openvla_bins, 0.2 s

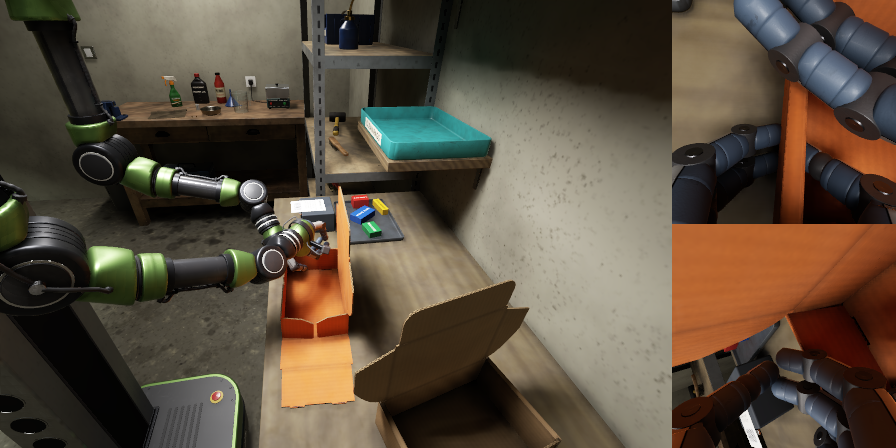R -37 50 849, 42 14 90, -30 95 -1, 0, tips 0 -13 146, 12 3 144, -12 -3 142. L -92 116 876, 55 67 50, 10 54 -84, 3, tips 0 12 142, 12 -8 143, -12 -9 143. Base. Camera 599, 1 -84 -55

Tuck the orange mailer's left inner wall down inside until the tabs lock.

128 129 128 128 128 128 44 128 125 128 128 134 128 128 135 128 128 128 128 128 128 128 0 128 132 131 128 125 129 128 125 130 128 128 128
